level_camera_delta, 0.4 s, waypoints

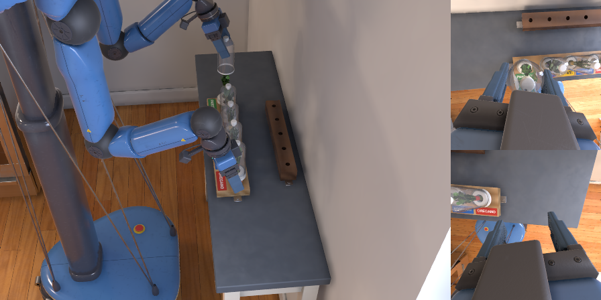R 20 1085 991, 28 95 10, 34 0 -94, 73. L 5 1037 1505, 40 91 -6, -16 0 -99, 58. Base. Camera 2147, 0 71 71, 100 0 0

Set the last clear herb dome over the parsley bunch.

R500500500500500500500 L499502491500500500493 B500500500
